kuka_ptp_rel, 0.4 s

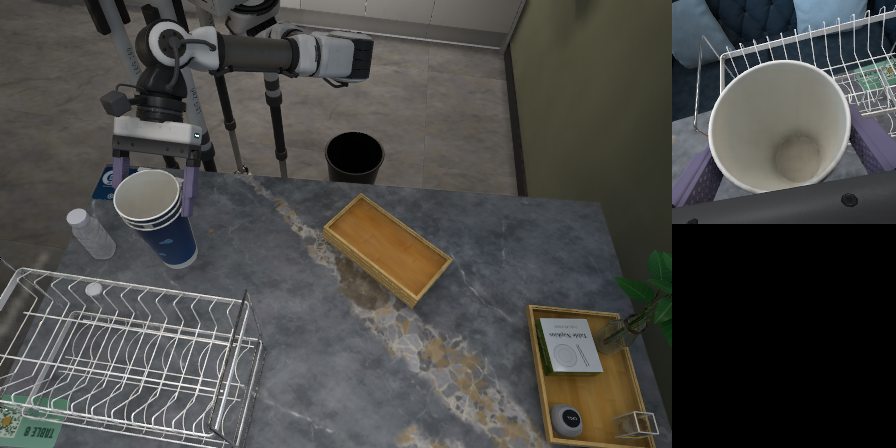R joints 7 110 64 97 103 79 -48, 551 -533 1166, 37 -66 -65, -87 -49 -1, 90. Torso joints 547. Base. Camera 978 -682 1704, -30 45 -84, 80 60 4

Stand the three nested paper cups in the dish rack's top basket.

PTP_REL {A1 12.90, A2 1.59, A3 4.09, A4 -23.65, A5 1.30, A6 -2.87, A7 11.53}
GRIP(88.8)
